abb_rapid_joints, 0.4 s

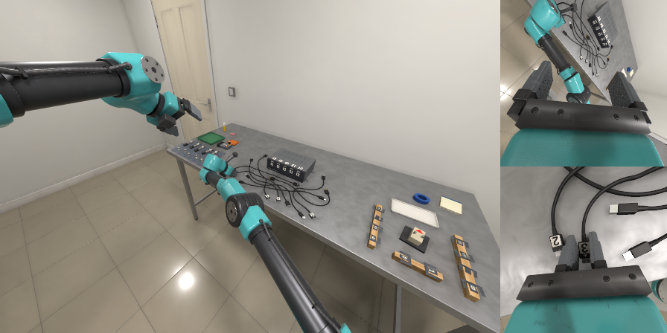R joints -22 86 31 -67 74 -80, 893 -18 22, 40 -58 -70, -82 -57 -1, 20. L joints -24 11 89 0 43 -161, 610 131 448, 54 -50 -67, -14 -84 52, 94. Camera 57 -11 639, 82 -10 -57, -13 -99 0
T_ROB_R: MoveAbsJ [-22.0,86.0,30.6,-66.8,73.8,-80.3], vmax, fine, tool0;
T_ROB_R: g_MoveTo 19.9;
T_ROB_L: MoveAbsJ [-23.8,11.1,89.3,0.3,43.1,-161.1], vmax, fine, tool0;
T_ROB_L: g_MoveTo 94.0;

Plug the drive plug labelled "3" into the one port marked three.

T_ROB_R: MoveAbsJ [-23.6,78.8,44.6,-67.7,73.9,-71.7], vmax, fine, tool0;
T_ROB_R: g_MoveTo 0.0;
